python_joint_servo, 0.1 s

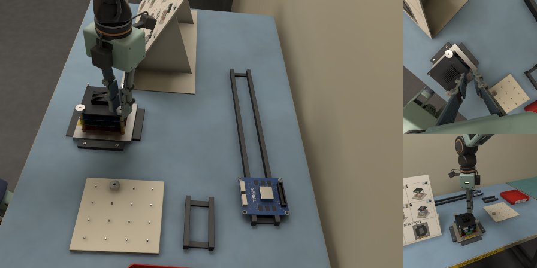R joints 4 15 21 105 -6 62 -45, 462 103 102, 0 0 -100, 89 -45 0, 18. Torso joints 224. Base. Camera 585 -500 675, 6 68 -73, 100 1 9
arm.servo_j([0.078, 0.260, 0.363, 1.825, -0.102, 1.074, -0.784])
arm.gripper.move(0.018)
torso.move(0.224)
base.move(0.000, 0.000, 0.000)

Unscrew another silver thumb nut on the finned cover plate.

arm.servo_j([0.134, 0.267, 0.432, 1.825, -0.124, 1.077, -1.238])
arm.gripper.move(0.013)
